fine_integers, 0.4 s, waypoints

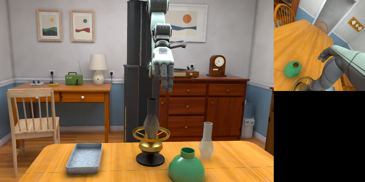R 568 -222 1101, 2 0 -100, 87 -50 2, 87, tips 19 3 149, 31 109 150, 8 109 150, -14 49 80. Camera 1336 -702 1246, -90 41 -18, 41 91 2
56784,-22231,110144,27067,15718,234,8713,1923,281,14864,3129,10894,14997,817,10914,14974,-1363,4860,7962

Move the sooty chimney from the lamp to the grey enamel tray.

50613,-24767,108445,27293,15607,109,8695,1933,210,14863,3125,10911,14996,812,10972,14971,-1362,4876,7902
